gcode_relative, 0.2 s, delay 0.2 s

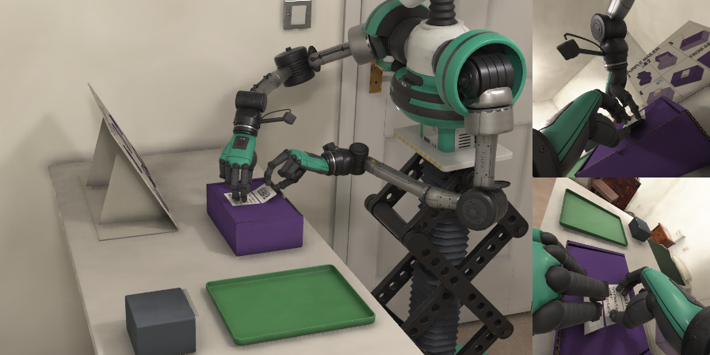R 516 -5 94, 1 1 -100, 55 84 1, 35, tips 16 21 125, 24 72 125, 6 71 125, -10 40 66, -21 39 60. L 445 -9 108, 77 2 -64, -64 -1 -77, 12, tips 15 -32 124, 23 -59 125, 6 -59 124, -10 -40 59, -22 -40 53. Base. Camera 1052 1803 900, -29 -88 -38, -95 30 2

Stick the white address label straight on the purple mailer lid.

T1 G91 G1 X0.0 Y0.0 Z0.0 A0.0 B0.0 C0.0 S36.2
T2 G91 G1 X-1.1 Y-0.1 Z0.6 A0.0 B0.0 C0.0 S14.4
T2 M100 (thumb) 0.3 -1.0 0.0
T2 M100 (ring) 0.0 0.3 1.5
